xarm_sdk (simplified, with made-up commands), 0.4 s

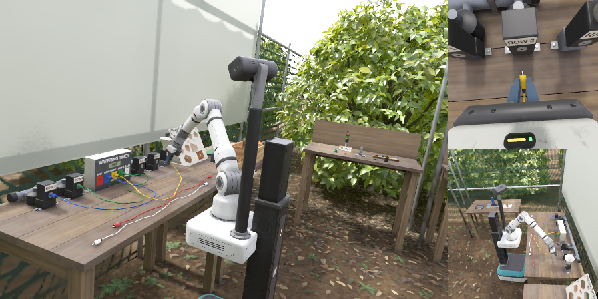R 648 -322 74, 43 3 -90, 6 -100 0, 12. Base. Camera -535 1355 620, 42 -88 -21, -89 -45 11
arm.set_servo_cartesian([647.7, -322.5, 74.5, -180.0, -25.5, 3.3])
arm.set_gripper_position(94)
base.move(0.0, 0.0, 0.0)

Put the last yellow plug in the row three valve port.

arm.set_servo_cartesian([668.2, -320.8, 67.7, -180.1, -25.6, 4.0])
arm.set_gripper_position(1)
base.move(0.2, 0.0, 0.0)
